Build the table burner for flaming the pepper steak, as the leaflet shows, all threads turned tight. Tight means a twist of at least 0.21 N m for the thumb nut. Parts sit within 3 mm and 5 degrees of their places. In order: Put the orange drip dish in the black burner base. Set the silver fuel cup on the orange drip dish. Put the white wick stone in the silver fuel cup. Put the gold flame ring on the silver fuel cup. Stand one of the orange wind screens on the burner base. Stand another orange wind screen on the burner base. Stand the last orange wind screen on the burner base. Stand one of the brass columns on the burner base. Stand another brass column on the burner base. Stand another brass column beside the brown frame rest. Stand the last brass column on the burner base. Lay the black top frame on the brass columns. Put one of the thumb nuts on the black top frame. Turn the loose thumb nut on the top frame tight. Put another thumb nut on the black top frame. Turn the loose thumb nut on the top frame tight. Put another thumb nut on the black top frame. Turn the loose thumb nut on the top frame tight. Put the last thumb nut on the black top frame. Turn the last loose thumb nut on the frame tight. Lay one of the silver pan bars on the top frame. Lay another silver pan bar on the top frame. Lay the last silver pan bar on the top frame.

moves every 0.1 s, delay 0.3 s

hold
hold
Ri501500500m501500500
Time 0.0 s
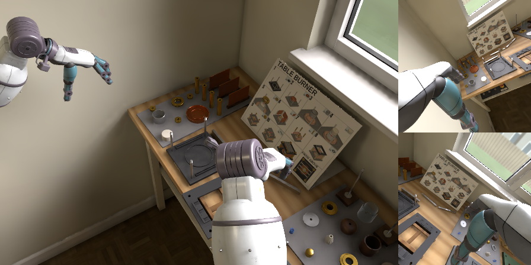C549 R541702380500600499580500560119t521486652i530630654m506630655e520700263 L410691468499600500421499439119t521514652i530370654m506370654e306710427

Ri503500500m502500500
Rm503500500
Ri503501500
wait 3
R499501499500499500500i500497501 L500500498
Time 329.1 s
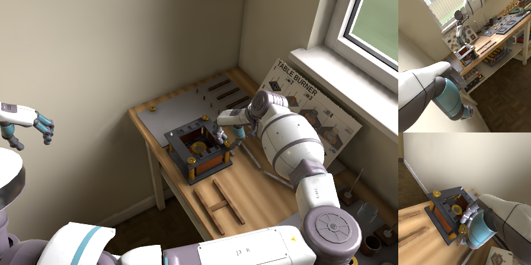C549 R526742452501600501409500541028t521534653i534582655m509582655e565679338 L369713428500600500407500464058t521481653i530403654m506403655e239672380

R499503501498442499500t500504500i500494500m500494500e474499557
R499503500498449498500t500504500m500495500
R499500500498469498500t500504500i499500499
R500499500499495499500t500501500i499497499m500499499
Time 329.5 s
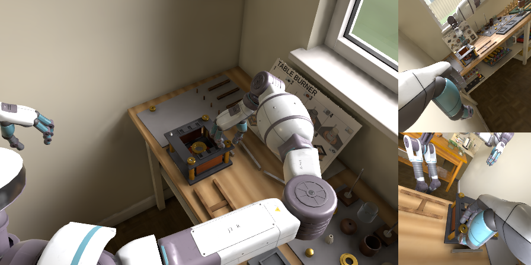C549 R526742453500600502406500465025t522535653i534581655m509580655e556680360 L369713428500600500407500464058t521481653i530403654m506403655e239672380

R501500499499524500500t500507498i499494498m500496498e509499483
R502500498500545500500t500509497i499492498
R502500498500556500500t501510497m499495498
R502499499500558501500t502510497i499493498e523499445
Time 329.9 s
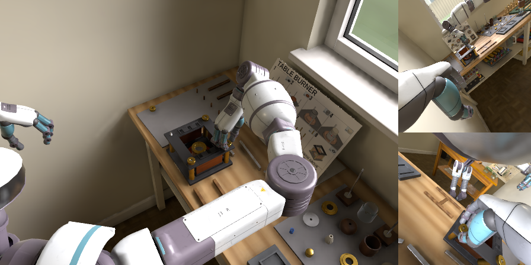C549 R525743453500600500422500438020t522537653i534579655m509577655e554680364 L369713428500600500407500464058t521481653i530403654m506403655e239673380

R501499499501558501500t503512497i499492498m499493498
R501499499501557501500t503513497
R500499498502552501500i498491498m500494498
R500499499502547501500m500495498e511494454
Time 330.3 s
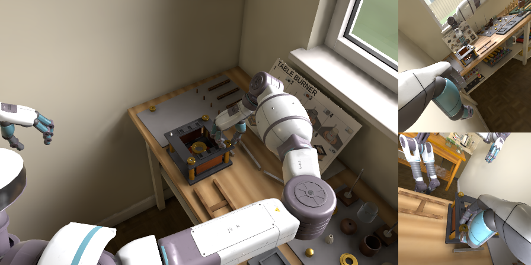C549 R526743453501600499400501507017t520539652i534577654m508576654e563680344 L369712428500600500407500464058t521481653i530403654m506403655e239672380

R500499499502542501500t503511497i498492498
R500499499501539501500t503509497i498494498m500497498
R500499499501536501500t502507498m500497499
R499499499501535500500t502506498i499495498m500498499
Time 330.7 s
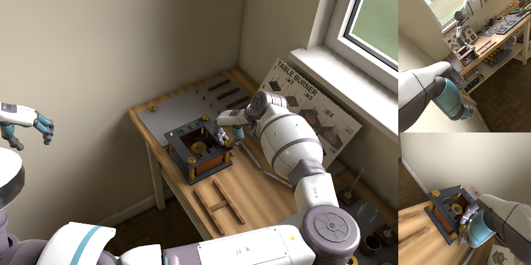C549 R526743453501600499428502570016t521539653i534577655m508575654e567678327 L369713428500600500407500464058t521481653i530403654m506403655e239673380

R499499499501535500500t502507498
R499500499501535500500t502509498i499493498m500497499
R499500499501535500500t502511497m500496498
R499499500500538499500t503512497i498492498
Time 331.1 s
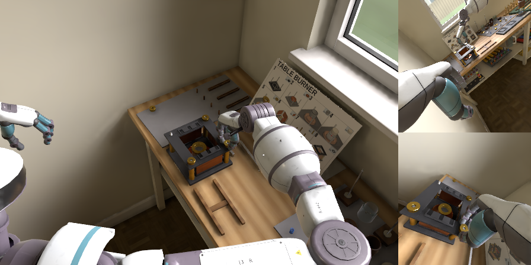C549 R526743452500600499470501596017t521538653i534577654m508575654e568678321 L369713428500600500407500464058t521481653i530403654m506403655e239673380

R499500500500541499500
R498500500500544499500e496498526
R498500501500549499500t502511497m500496499
R499500501500553499500
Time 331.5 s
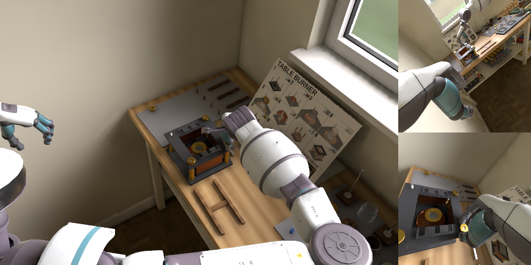C549 R525743452500600499520501598017t521539652i534577655m508575654e568678323 L369713428500600500407500464058t521481653i530403654m506403655e239673380

R499500501500556499500e486500555
R499500502499557499500t502507499i499495499m500498499
R499500502498558499500t500502500i500499500m500499500e477501563
R499500502498552499500t501500500i500501500m500501500
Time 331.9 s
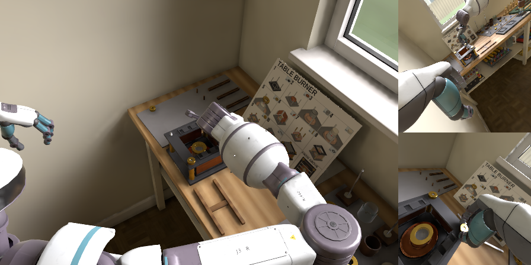C549 R525743452499600501577500563017t521539652i534577655m508575654e564678339 L369713428500600500407500464058t521481653i530403654m506403655e239672380

R499500501499532499500t501500500
Rt501500500i500502500m500501500
R500500499499502499500t501499500
Rt501497500i500503500m500503500
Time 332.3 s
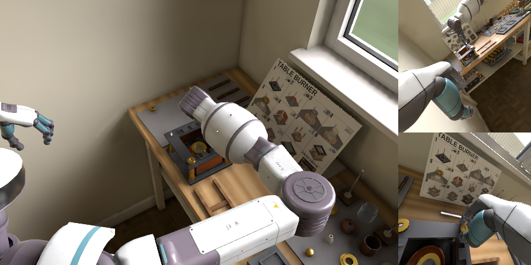C549 R525743453499600501600501495019t520537653i534577655m508576654e557680358 L369713428500600500407500464058t521481653i530403654m506403655e239672380

Rt500497499i500503499m500503499
R500500501500496500500t500498499m500502499
R500499501500478500500i500502500m500502500e509495481
R500498499500458500500t500500501m500502501
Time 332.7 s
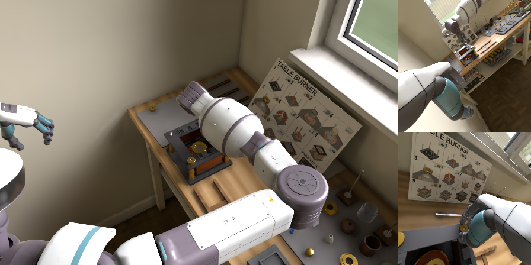C549 R525743453500600500600500491024t521535653i534580655m508579654e557680359 L369713428500600500407500464058t521481653i530403654m506403655e239672380

R501497498500445500500
R501497497500442500500e520497441
R501498498501443500500
R501498499501445501500t500499500
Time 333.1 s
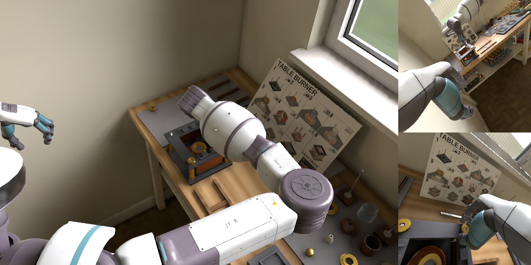C549 R525743453501600499596500528028t521534653i534583655m508581654e562678347 L369713428500600500407500464058t521481653i530403654m506403655e239672380

R501499499501450501500
R502499500502455502500m501501500
R502500499501458502500e504496475
R502499500501461501500
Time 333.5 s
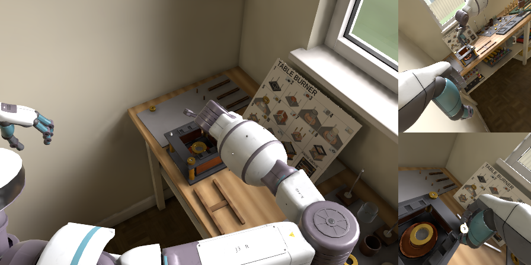C549 R525742453502600498549501587028t521534653i534583655m508582655e567678327 L369713428500600500407500464058t521481653i530403654m506403655e239672380

R501498501501463501500
R501499501501464501500
R501500500500464501500
R501500500500464501500
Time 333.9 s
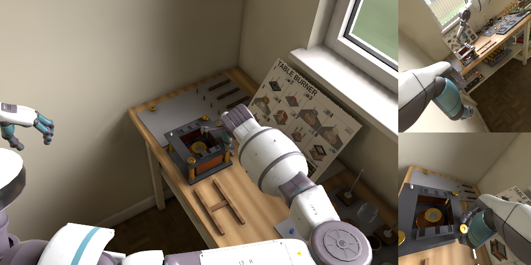C549 R525742452502600499495501600028t521534653i534583655m509582655e568677321 L369713428500600500407500464058t521481653i530403654m506403655e239673380

R501500501500464501500
R501500501500462501500
R500500501499459501500e494502532
R500501501499456500500
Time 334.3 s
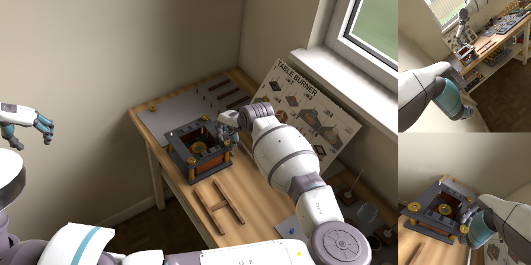C549 R525742452501600500448501585028t521534653i534583655m509582655e568678324 L369713428500600500407500464058t521481653i530403654m506403655e239673380

R500500502499450500500
R500503501499445500500e484504555
R499502502499443500500
R499502502499443499500t500502500i500498500m500498500e477500559
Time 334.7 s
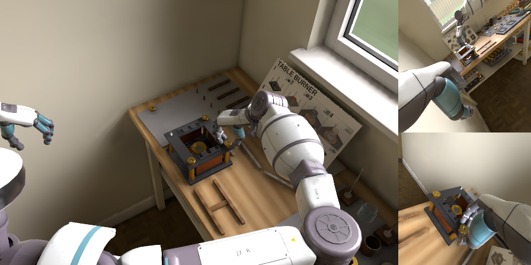C549 R526742452501600501410501543028t521534653i534583655m509583655e565680338 L369713428500600500407500464058t521481653i530403654m506403655e239672380

R498501501498442499500t500505500i500495500m500495500
R498501501498447499500i500495500m500495500e475498550
R498501500498466499500t500504500i500495500m500496500
R500500500499492499500t501506499i499497499m499498499
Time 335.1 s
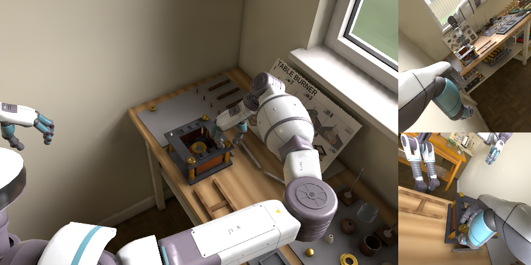C549 R526743453500600502405500467026t521535653i534582655m509582655e557681359 L369713428500600500407500464058t521481653i530403654m506403655e239673380

R501501499499523499500t502514496i498493497m499495497
R502500499499546500500t502517495i498491497m499494497e519501463
R502500498500558500500t502514496i499492498m500496498
R501499498501560501500t503519494i498488497m500492498e525497441
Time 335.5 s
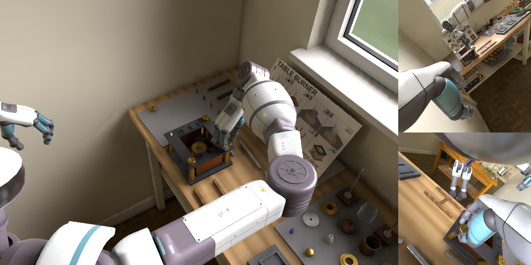C549 R525743453500600500422500437019t521538653i534579655m509577654e554681364 L369713428500600500407500464058t521481653i530403654m506403655e239672380

R500499498501560501500t505527490i498484495m500488495
R500499498501558501500t505528489i497483494m499487495
R500499498502552501500t505529489
R500499498502546501500e510494457
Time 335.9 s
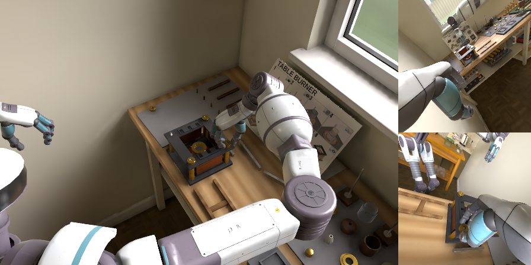C549 R526743453502600499400502509017t520540653i534578655m509576654e563680344 L369713428500600500407500464058t521481653i530403654m506403655e239672380

R500499499502542501500
R499499499502539501500
R499499499502537501500
R499499499501536500500
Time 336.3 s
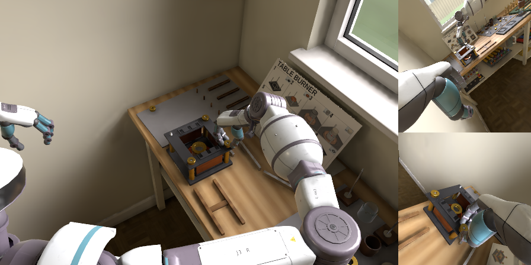C549 R526744453501600499430502571016t520540652i534578654m508575653e567678327 L369713428500600500407500464058t521481653i530403654m506403655e239673380

R499499500500535500500
R498499500500535500500
R498499500501535500500
R498499500501537499500
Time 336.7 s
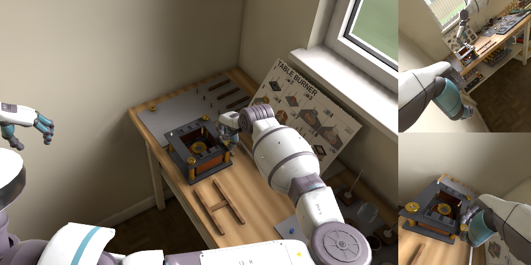C549 R526744452500600499474501596015t520540652i534578654m508575653e568678321 L370713428500600500407500464058t521481653i530403654m506403655e239673380

R498499501500541499500e498509517
R498499501500545499500
R498500501500551500500
R498500502500555499500e488505552
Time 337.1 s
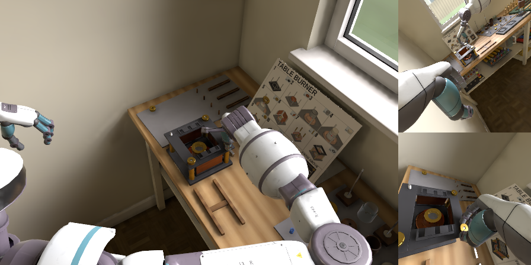C549 R525743452500600500523500597015t520540652i534578654m508575653e568679323 L370713428500600500407500464058t521481653i530403654m506403655e239672380

R499499502500543499500
R499499502499522498500
Rt510529490i498484495
R500499500
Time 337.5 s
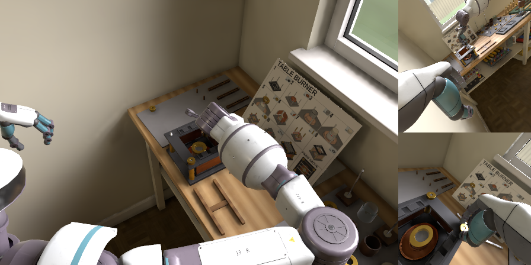C549 R525743452499600501580500560015t518540652i534577654m508575654e564682339 L369713428500600500407500464058t521481653i530403654m506403655e239672380

hold
R500499501500505500500
R499500502500521500500
R499500502500536500500e487503537
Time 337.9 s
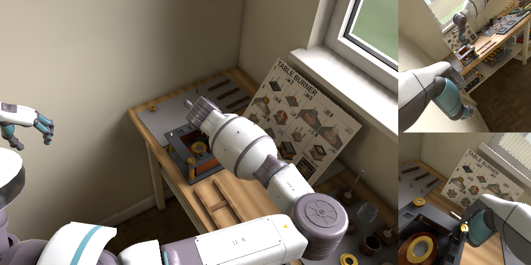C549 R525743452500600500586500551015t517540652i535576654m508576654e564682341 L369713428500600500407500464058t521481653i530403654m506403655e239672380

R499500502499545500500t511528490i496485495
R500499502499541500500t513526491m500489496e483499540
R500499502499526499500
Rt516525491i497486495m500490496
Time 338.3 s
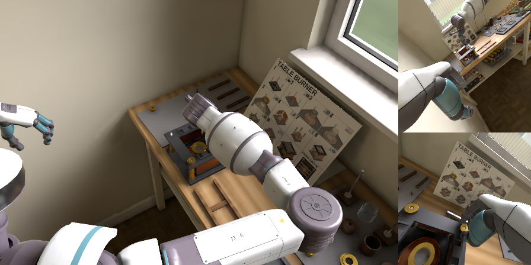C549 R525743452500600501598500522013t515541652i535576654m508574653e560684352 L369713428500600500407500464058t521481653i530403654m506403655e239673380

Rt518524492i497487495
Rm500490496
Rt514522493i497488496m500491496
Rt507510498i499494499m500496499
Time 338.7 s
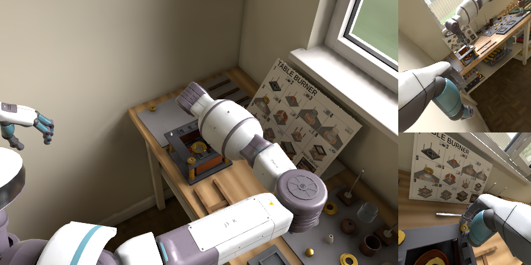C549 R525743453501600500600499492013t513542652i534576654m508575654e557683358 L369713428500600500407500464058t521481653i530403654m506403655e239672380

Rt499500500i500499500m499500500e500494501
Rt500499500i500501500m500501500
R500499501
R500499501t502500500i500501500m500501500
Rt502499500i500502500m500502500
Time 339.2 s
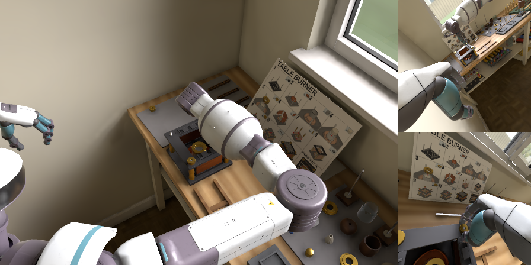C549 R525743453501600500600499492015t512540652i535576655m508576654e557682359 L369713428500600500407500464058t521481653i530403654m506403655e239672380

Rt503494500i499506500m500506500
Rt507493501m501507500
R500491500t509494501i499503500m501506500e501488499
R499479500t509496501m501501500e500475501
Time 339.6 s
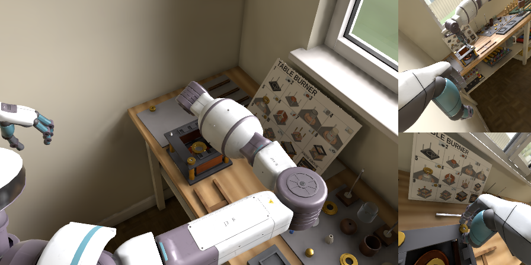C549 R525743453501600500600499491020t512538652i535578655m508578654e557682359 L369713428500600500407500464058t521481653i530403654m506403655e239672380

R491474508500495500500t505496500i500503500m500502500e497473506
R479482519500488500500t500497500m500502500e492483515
R470492529500482500500t498499500
R467501533500480500500
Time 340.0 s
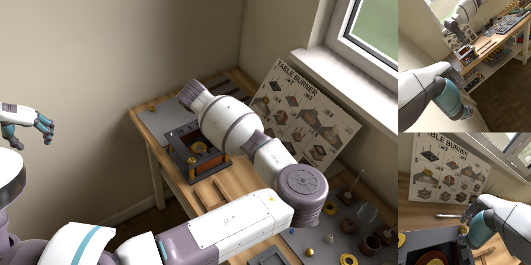C549 R525738453501600500600499492031t523532653i534583655m509584654e556675360 L370713428500600500407500464058t521481653i530403654m506403655e239672380

R466504534500479500500
R465505533500479500500e486499523
R465504533500479500500e485498523
R465503533501479501500e486498520
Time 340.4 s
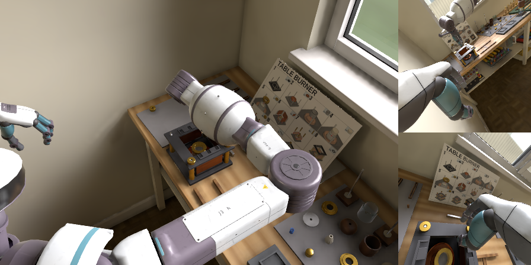C549 R513735464501600500599499516036t521530653i534586655m509586654e551673369 L369713428500600500407500464058t521481653i530403654m506403655e239672380

R465504533501479501500e487500518
R466505533501479501500e486501519
R465506533501479500500e484503521
R465504534501479500500e484503520
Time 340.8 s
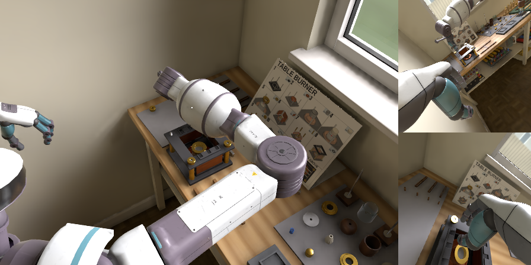C549 R499737478500600499590500544035t521530653i534586655m509586654e545672378 L369713428500600500407500464058t521481653i530403654m506403655e239672380

R465504534501478501500e483502520
R466504534501479501500e483503519
R466505533501479501500e483503518
R465505533501479500500e482504518
